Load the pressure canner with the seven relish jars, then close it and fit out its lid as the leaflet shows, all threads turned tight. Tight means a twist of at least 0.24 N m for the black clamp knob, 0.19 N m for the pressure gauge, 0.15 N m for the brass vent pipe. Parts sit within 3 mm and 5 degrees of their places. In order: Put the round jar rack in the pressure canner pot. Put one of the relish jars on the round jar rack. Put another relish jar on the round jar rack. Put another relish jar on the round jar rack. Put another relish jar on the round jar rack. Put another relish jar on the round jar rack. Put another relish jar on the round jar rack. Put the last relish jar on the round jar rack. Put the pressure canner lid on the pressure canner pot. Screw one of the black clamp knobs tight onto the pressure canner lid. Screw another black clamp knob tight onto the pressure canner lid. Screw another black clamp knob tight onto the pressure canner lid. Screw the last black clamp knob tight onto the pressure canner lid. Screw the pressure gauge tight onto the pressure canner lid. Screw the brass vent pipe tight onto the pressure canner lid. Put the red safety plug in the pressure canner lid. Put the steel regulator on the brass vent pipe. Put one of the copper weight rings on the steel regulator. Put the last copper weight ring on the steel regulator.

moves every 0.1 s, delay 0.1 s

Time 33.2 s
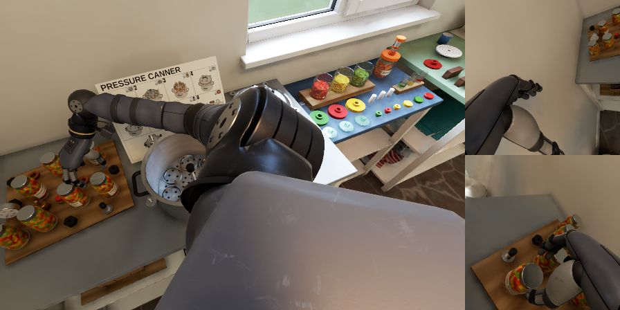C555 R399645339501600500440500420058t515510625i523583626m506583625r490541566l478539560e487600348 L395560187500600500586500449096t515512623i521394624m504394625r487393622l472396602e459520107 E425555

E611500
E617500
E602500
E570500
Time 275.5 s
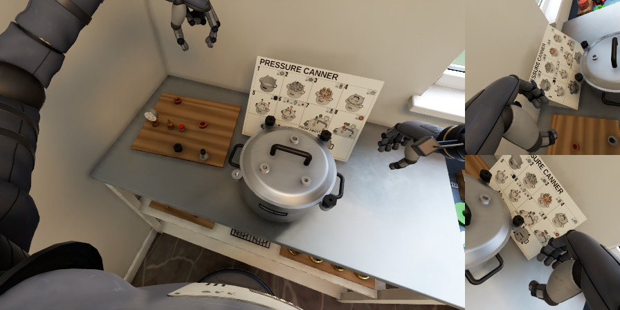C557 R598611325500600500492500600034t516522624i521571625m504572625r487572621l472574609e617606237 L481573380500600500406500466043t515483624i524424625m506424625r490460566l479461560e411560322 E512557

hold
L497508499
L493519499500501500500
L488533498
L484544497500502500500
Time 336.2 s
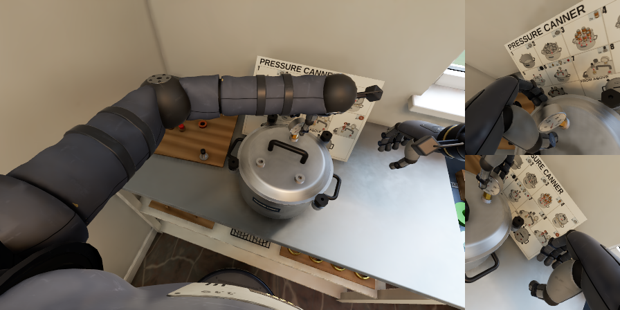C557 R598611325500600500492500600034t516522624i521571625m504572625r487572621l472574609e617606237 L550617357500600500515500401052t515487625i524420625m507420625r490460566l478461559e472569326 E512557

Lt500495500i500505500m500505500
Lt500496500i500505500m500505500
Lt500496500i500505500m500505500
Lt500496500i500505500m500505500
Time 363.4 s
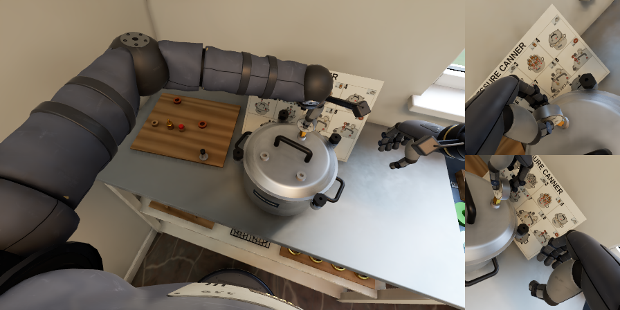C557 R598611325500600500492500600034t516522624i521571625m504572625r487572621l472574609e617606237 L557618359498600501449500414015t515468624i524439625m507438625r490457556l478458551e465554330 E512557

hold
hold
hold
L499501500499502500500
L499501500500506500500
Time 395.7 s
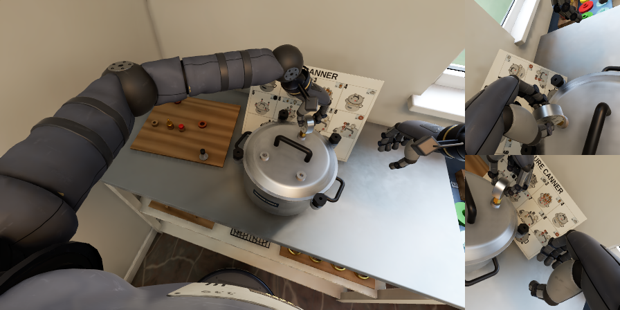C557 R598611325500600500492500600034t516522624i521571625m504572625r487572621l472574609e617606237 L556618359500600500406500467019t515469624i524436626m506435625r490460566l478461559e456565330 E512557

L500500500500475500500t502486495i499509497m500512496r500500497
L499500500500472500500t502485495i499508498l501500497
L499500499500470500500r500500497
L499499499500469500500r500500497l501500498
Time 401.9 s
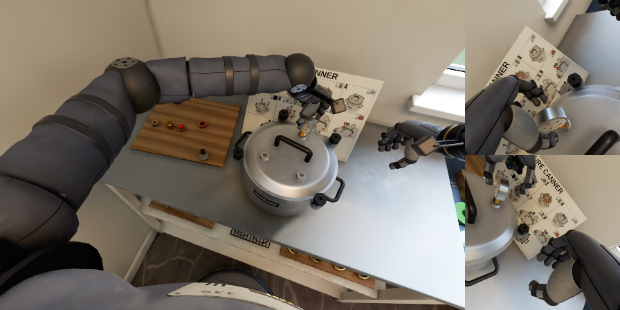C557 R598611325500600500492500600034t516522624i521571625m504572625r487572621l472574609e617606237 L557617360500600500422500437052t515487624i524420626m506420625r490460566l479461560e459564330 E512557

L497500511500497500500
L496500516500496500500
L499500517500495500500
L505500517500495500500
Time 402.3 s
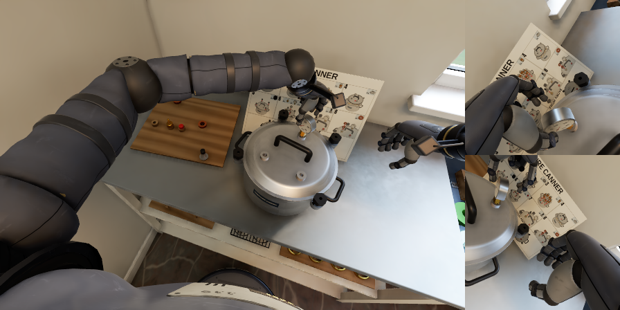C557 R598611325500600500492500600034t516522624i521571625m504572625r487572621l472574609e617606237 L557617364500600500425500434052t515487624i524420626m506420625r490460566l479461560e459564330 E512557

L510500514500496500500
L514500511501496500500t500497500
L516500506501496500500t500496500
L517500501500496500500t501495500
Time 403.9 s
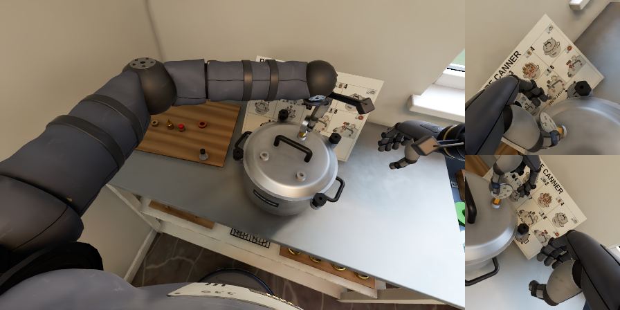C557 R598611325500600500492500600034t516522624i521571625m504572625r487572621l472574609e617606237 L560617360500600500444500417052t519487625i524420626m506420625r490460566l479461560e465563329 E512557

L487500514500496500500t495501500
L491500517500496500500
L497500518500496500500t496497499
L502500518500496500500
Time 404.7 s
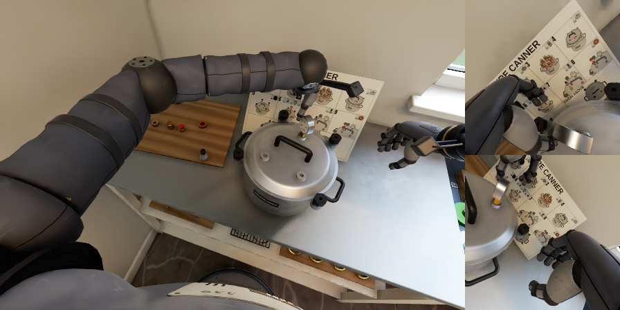C557 R598611325500600500492500600034t516522624i521571625m504572625r487572621l472574609e617606237 L557618371500600500455500411055t512490624i524420626m506420625r490460566l479461560e467563329 E512557

L507500501501498500500
Lt504496500
Lt504497500
Lt505498500
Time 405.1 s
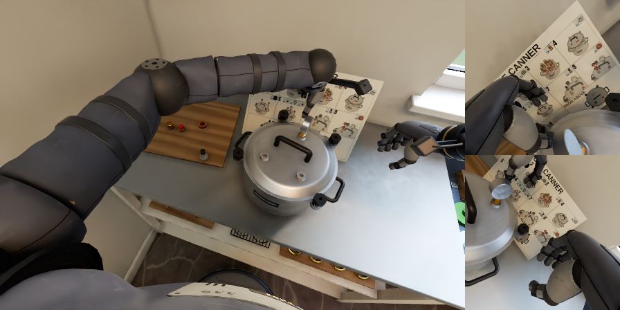C557 R598611325500600500492500600034t516522624i521571625m504572625r487572621l472574609e617606237 L560618373500600500458500409050t512485624i524420626m506420625r490460566l479461560e471563328 E512557

Lt505499500
L506500498500499500500t504500500
L512500496500497500500t504501501
L514500491500496500500
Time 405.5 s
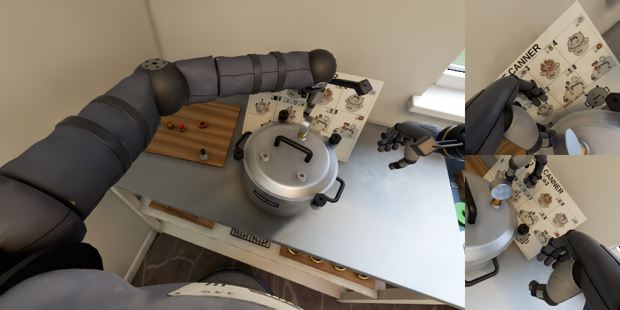C557 R598611325500600500492500600034t516522624i521571625m504572625r487572621l472574609e617606236 L561618372500600500459500409049t514484624i524420626m506420625r490460566l479461560e474563327 E512557

L512500487500495500500t504502501
L507500483500495500500t503503500
L502500481500495500500t502505500
L495500482500495500500t501506500e496498502
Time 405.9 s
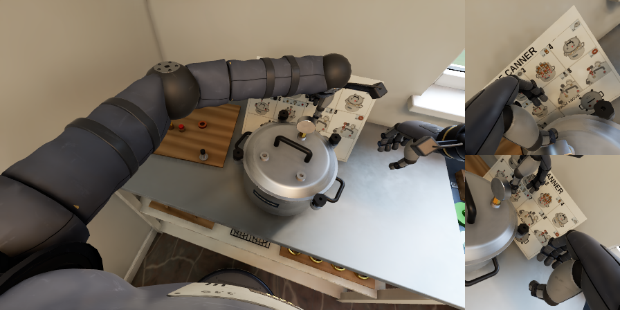C557 R598611325500600500492500600034t516522624i521571625m504572625r487572621l472574609e617606236 L565617367500600500465500406047t517482625i524420626m506420625r490460566l479461560e476563326 E512557

L490501484500495500500t500506500
L485500489500496500500t498506500
L483500492500496500500t497506500
L481500498500496500500t496505500
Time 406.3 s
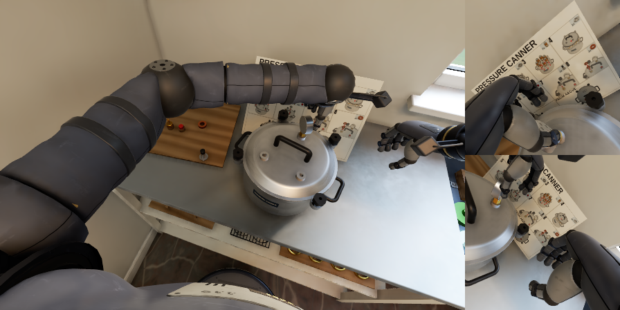C557 R598611325500600500492500600034t516522624i521571625m504572625r487572621l472574609e617606237 L561617361500600501471501404052t519487625i524420626m506420625r490460566l479461560e472563328 E512557

L481500502499496501500t495503500
L482500508499496501500
L485500512500496500500t495500499
L489500516500495500500t496498499
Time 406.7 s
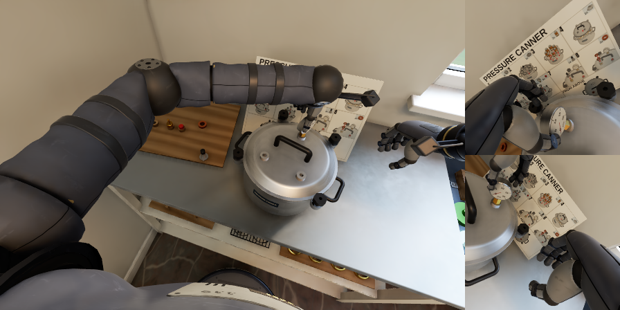C557 R598611325500600500492500600034t516522624i521571625m504572625r487572621l472574609e617606237 L554618363500600500477500403056t516491625i524420626m506420625r490460566l479461560e467564329 E512557

L495500517500495500500t496496499
L501500517500496500500t497495500
L505500516500496500500t499494500e512496498
L510500513500496500500t501493500
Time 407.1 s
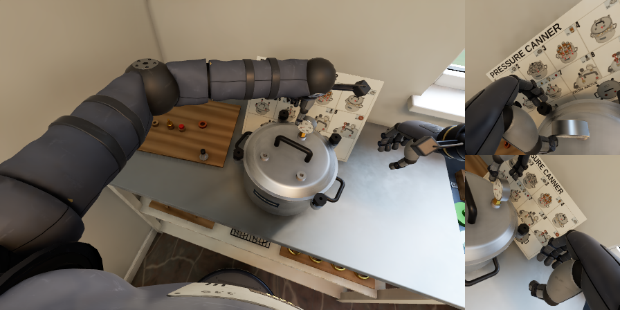C557 R598611325500600500492500600034t516522624i521571625m504572625r487572621l472574609e617606237 L552618370500600500484500401056t512491624i524420626m506420625r490460566l479461560e470563328 E512557

L513500510501496500500
L516500505501496500500t503494500
L517500499500496500500t504496501
L516500493500495500500t505497501
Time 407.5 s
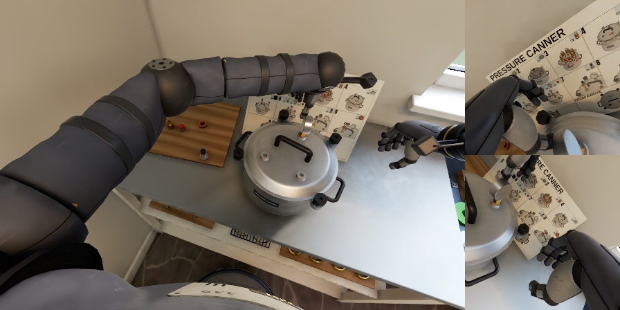C557 R598611325500600500492500600034t516522624i521571625m504572625r487572621l472574609e617606237 L557617373500600500489500401051t511486624i524420626m506420625r490460566l479461560e476562326 E512557

L514500489500495500500t505500501
L510501485500496500500t505502500
L505501482500496500500t504505500
L499501480500495500500t503506500
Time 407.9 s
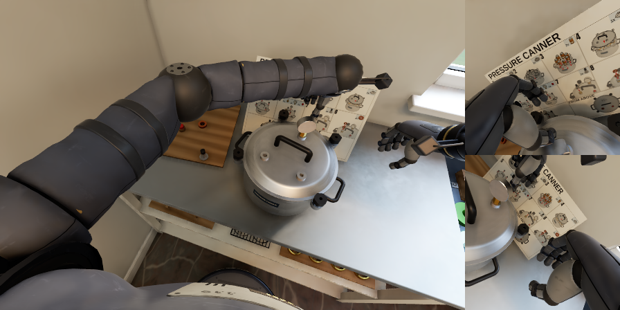C557 R598611325500600500492500600034t516522624i521571625m504572625r487572621l472574609e617606237 L562617370500600500496500400045t515480624i524420626m506420625r490460566l479461560e482563324 E512557

L493500481500495500500t501507500
L488500485501496500500t499507500e489499505
L484500490500496500500t497507500
L481500495500496500500t496505500
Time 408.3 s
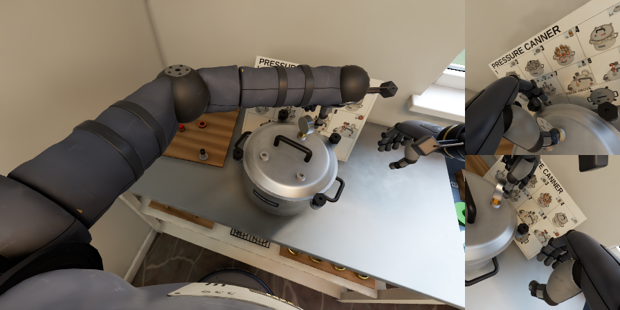C557 R598611325500600500492500600034t516522624i521571625m504572625r487572621l472574609e617606237 L559618362500600501503501400051t519486624i524420626m506420625r490460566l479461560e479563325 E512557

L481500499500496500500t495503500
L482500504500496500500t495501500
L484500508499495500500t495499500
L497499501t495497500
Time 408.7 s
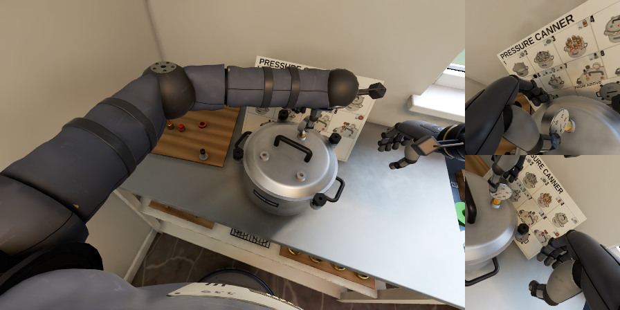C557 R598611325500600500492500600034t516522624i521571625m504572625r487572621l472574609e617606237 L553618362500600501509501400056t517491624i524420626m506420625r490460566l479461560e474564327 E512557

L514499489t496496500
L519499486t499496500
L511500492t502498500
hold
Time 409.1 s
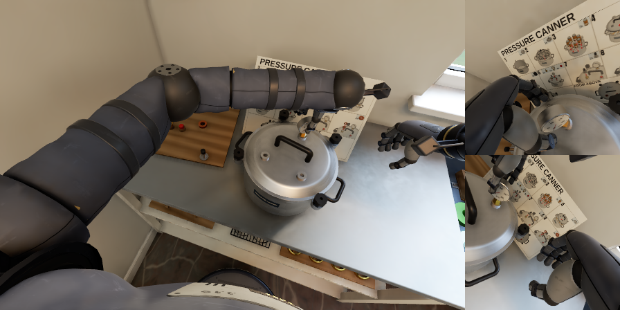C557 R598611325500600500492500600034t516522624i521571625m504572625r487572621l472574609e617606237 L556617359500600500511500401053t512488624i524420626m506420625r490460566l479461560e478564325 E512557

hold
Lt501500500
hold
Lt501495500i500505500m500505500
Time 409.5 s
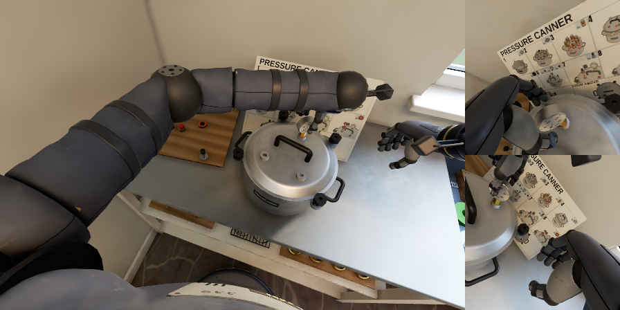C557 R598611325500600500492500600034t516522624i521571625m504572625r487572621l472574609e617606237 L556617359500600500511500401052t514487624i524420626m506420625r490460566l479461560e478564325 E512557

L501499499t500495500
Lt500495500i500505500m500505500
Lt500496500i500506500m500505500
Lt500496500m500505500
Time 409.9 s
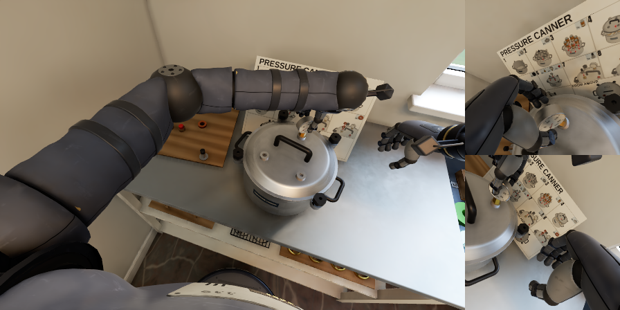C557 R598611325500600500492500600034t516522624i521571625m504572625r487572621l472574609e617606237 L556617359500600500511500401041t515482624i524425626m506425625r490460566l479461560e478564325 E512557

Lt500496500i500506500m500505500
Lt500496500i500506500m500505500
Lt500496500i500506500m500505500
Lt500496500i500506500m500505500
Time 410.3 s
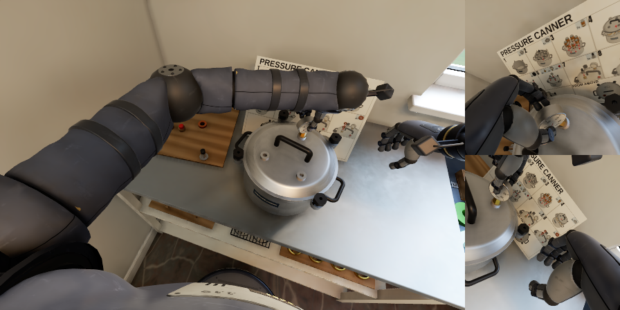C557 R598611325500600500492500600034t516522624i521571625m504572625r487572621l472574609e617606237 L556617359500600500511500401031t515478624i524432626m506431625r490460566l479461560e478564325 E512557

Lt500496500i500506500m500505500
Lt500495500i500506500m500505500
Lt500495500i500501500m500505500
Lt500495500m500505500
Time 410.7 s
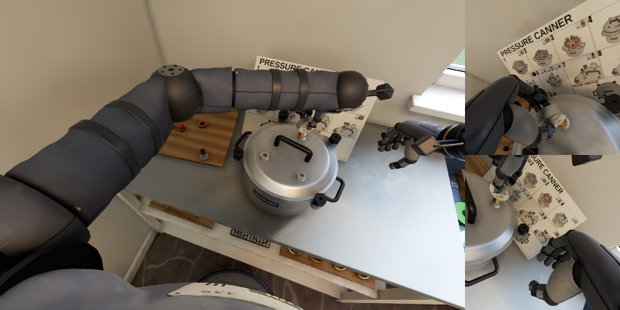C557 R598611325500600500492500600034t516522624i521571625m504572625r487572621l472574609e617606237 L556617359500600500511500401019t515472625i524438626m506438625r490460566l479461560e478564325 E512557

Lt499500500m500505500
Lt501489497i499509498m500505498r500499499
Lt503473489i497517494m499513493r500500497l500500498
Lt505459479i496523490m498519488l501500497
L500500499t505458478i496523489m498520488r500500497
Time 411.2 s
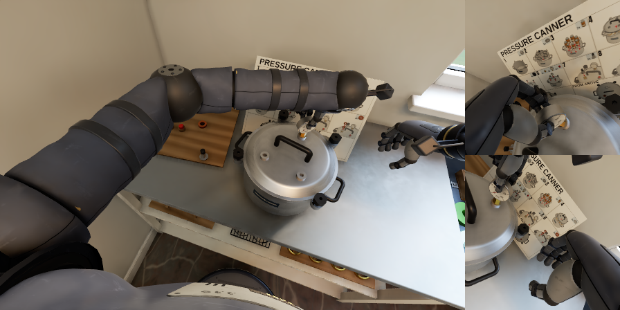C557 R598611325500600500492500600034t516522624i521571625m504572625r487572621l472574609e617606237 L556617359500600500511500401015t515470624i524439626m506441625r490460565l479461559e478564325 E512557

L500501499t505458478i495523490r500500497l501499497
L501503500m494521488r500500497
L500505500500503500500t507458478r500500497l500500498
L499505499500510500500t510458478i490517492m495523487r500500497l500500498e491498504
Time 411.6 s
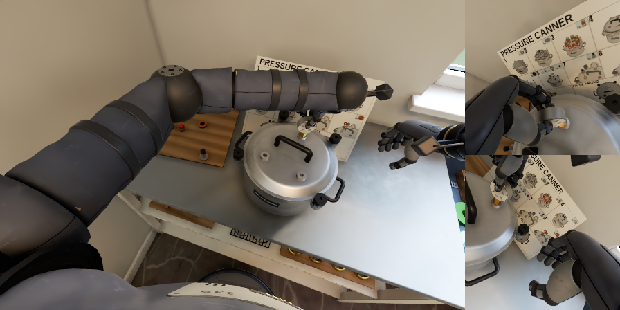C557 R598611325500600500492500600034t516522624i521571625m504572625r487572621l472574609e617606237 L556618359500600500511500401012t512469624i530444625m510440625r490460561l479460555e478564325 E512557

L498505499500518501500
L498505500500525501500t512458477i490519491r500499498l500499498
L497505500499529500500
L497505500499530500500
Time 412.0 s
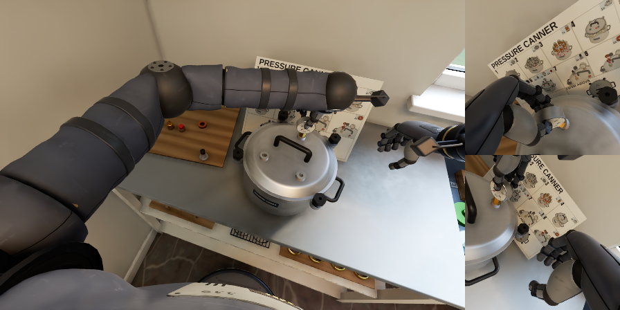C557 R598611325500600500492500600034t516522624i521571625m504572625r487572621l472574609e617606237 L556618360500600501483501401013t514469624i528441625m506441625r491460558l479460553e469563328 E512557

L498505500500529500500t509458477i491524489m499521488r499499499l500499499e476499506
L498505500500527501500m500519489e479499504
L498505500500525501500e483499503
L498505501500521500500t502459478i495527487m499518490r500499499l500499499
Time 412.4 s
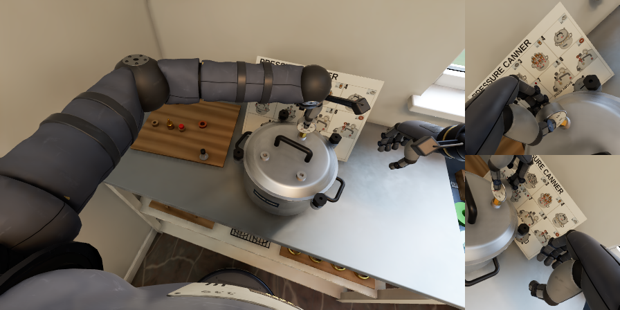C557 R598611325500600500492500600034t516522624i521571625m504572625r487572621l472574609e617606237 L556618359500600501446501416013t521468624i523438626m504443624r490459557l478459552e461563330 E512557

L498505501500516500500
L498505501499511501500t499459479i496529487m501514492r500499499
L499505500499507501500t496459479r500499499
hold
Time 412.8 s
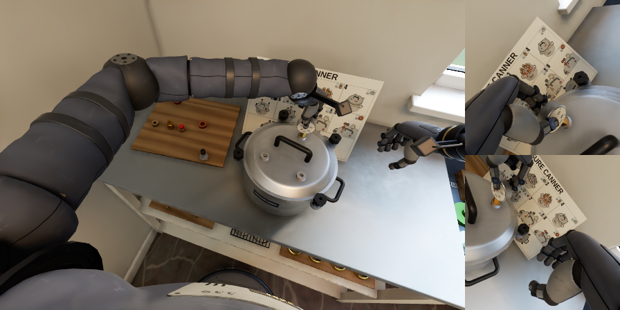C557 R598611325500600500492500600034t516522624i521571625m504572625r487572621l472574609e617606237 L556618360501600501431501428012t525468624i524437626m506445623r490458556l478458551e459562330 E512557

L499505499t494459479m499513493
hold
Lt493459479
L499505499500503501500
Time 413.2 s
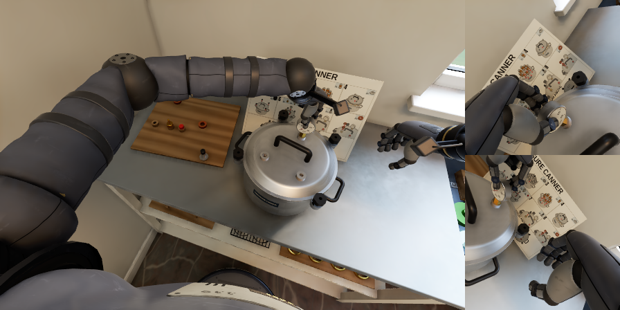C557 R598611325500600500492500600034t516522624i521571625m504572625r487572621l472574609e617606237 L556618360501600501429501429012t525468624i524437626m506445624r490457556l478458551e458563331 E512557

L499505499500507501500t492459479m499513493
L499505500499511501500
L498505500499514501500t491459478i495528487
L498505500500516500500
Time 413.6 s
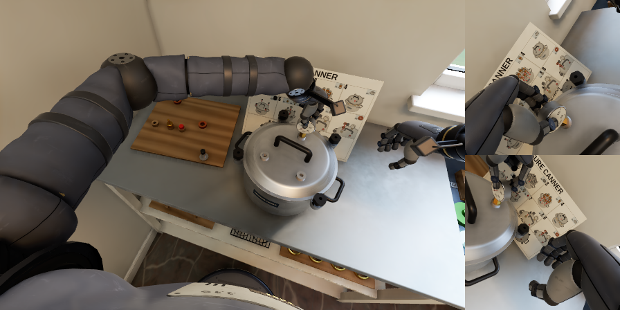C557 R598611325500600500492500600034t516522624i521571625m504572625r487572621l472574609e617606237 L556618360500600500422501437012t524469624i524437626m506445624r490457556l478458551e457562331 E512557

L498505500500515500500t490459478
L498505500499512501500
L498505500499509501500t489459478m499512493
L497505500500506501500
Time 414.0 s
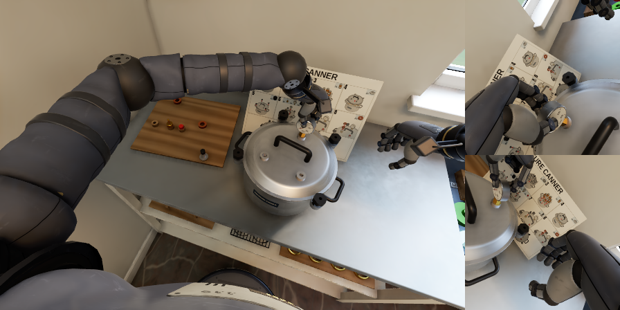C557 R598611325500600500492500600034t516522624i521571625m504572625r487572621l472574609e617606237 L556618360501600500413501451012t524469624i524437626m506445624r490457556l478458551e456563331 E512557

Lt487459478
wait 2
Lt495471488i497519493m499508496
Lt497493498i499505499m500502499
Lt500501500i500499500m500499500
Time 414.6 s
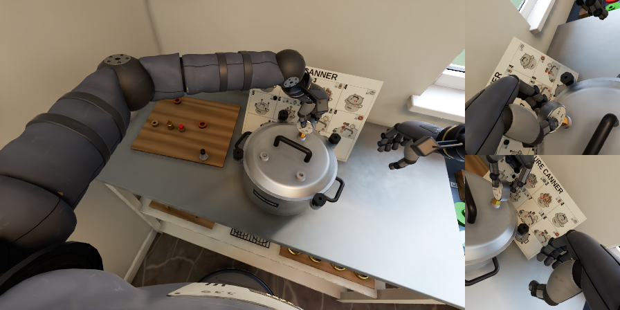C557 R598611325500600500492500600034t516522624i521571625m504572625r487572621l472574609e617606237 L556618360501600501411501454013t525469624i524437626m507445624r490457556l478458551e456563331 E512557

L498505499499502501500t499503500i500498500m500498500
Lt498504500i500497500m500497500
Lt498505500i500497499m500493500r500500501l500500501
Lt495512500i500490498m500482500r500501504l500502503
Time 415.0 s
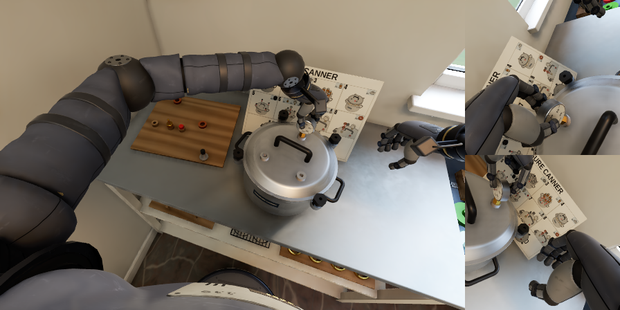C557 R598611325500600500492500600034t516522624i521571625m504572625r487572621l472574609e617606236 L556619360500600500411500455020t524472624i524432627m507442624r490457556l478458551e456563330 E512557

Lt493511501i500487498m500481501r500503505l501502505
Lt493508501i500491499m499488501r500502506l500501503
Li500498500r500501503l501502503
Lr500500502l501502503
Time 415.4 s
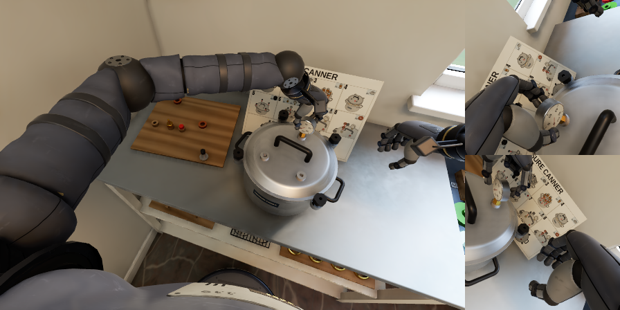C557 R598611325500600500492500600034t516522624i521571625m504572625r487572621l472574609e617606237 L555619360500600500411500455046t518483625i524421625m507423625r490460561l478460555e456564331 E512557

Lt499500500i500502501r500500502l501501504
L499497500r500500502
L499488501t499500500i500501500r500500502e498489502
L494480504500499500500r500500502e494485503
